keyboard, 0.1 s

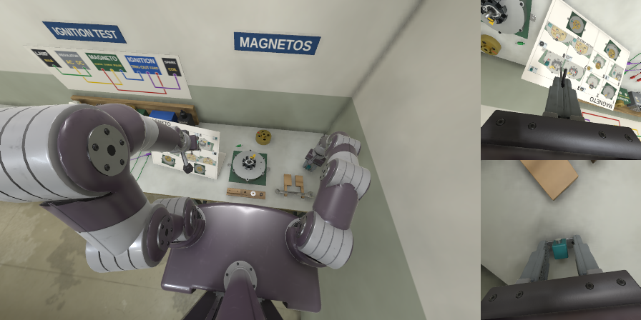R 413 868 446, -8 99 -11, -80 0 60, 40. L -198 537 371, -4 87 50, -100 1 -10, 3. Base. Camera 1688, 0 87 50, 100 0 0

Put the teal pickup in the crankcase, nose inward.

R> r1 x40 L> x3
